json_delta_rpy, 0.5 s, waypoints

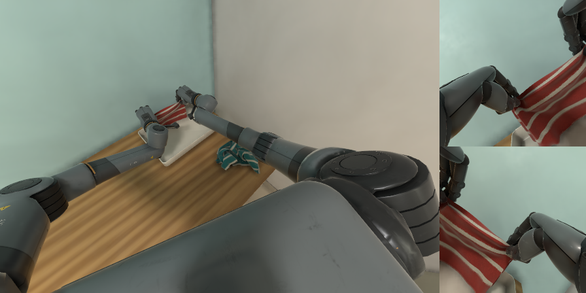R 786 -61 945, 58 30 -76, 67 35 65, 0, tips 16 35 123, 24 48 124, 6 51 126, -13 48 121. L 722 108 946, 64 17 -75, -73 -19 -66, 0, tips 18 -37 124, 24 -53 125, 6 -52 126, -13 -48 121. Base. Head -22 58. Camera 114 -26 1486, 49 -20 -85, -38 -93 0

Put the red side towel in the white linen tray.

{"right": {"position": {"x": -82.6, "y": -32.2, "z": -66.1}, "rotation": {"roll": -2.6, "pitch": 5.6, "yaw": 0.2}, "thumb": {"thumb_x": 7.0, "thumb_y": 38.3, "thumb_z": -19.9}, "index": {"index_x": -2.0, "index_y": -23.6, "index_z": -12.9}, "middle": {"middle_x": 0.0, "middle_y": -14.1, "middle_z": -8.4}, "ring": {"ring_x": 0.3, "ring_y": -0.6, "ring_z": -0.2}}, "left": {"position": {"x": -82.8, "y": -31.4, "z": -66.8}, "rotation": {"roll": -1.6, "pitch": 6.4, "yaw": 0.0}, "thumb": {"thumb_x": 4.9, "thumb_y": -40.6, "thumb_z": -22.8}, "index": {"index_x": -2.0, "index_y": 25.1, "index_z": -13.3}, "middle": {"middle_x": 0.0, "middle_y": 15.6, "middle_z": -9.0}, "ring": {"ring_x": -0.4, "ring_y": 0.1, "ring_z": 0.0}}, "head": {"pan": 0.1, "tilt": 0.0}}
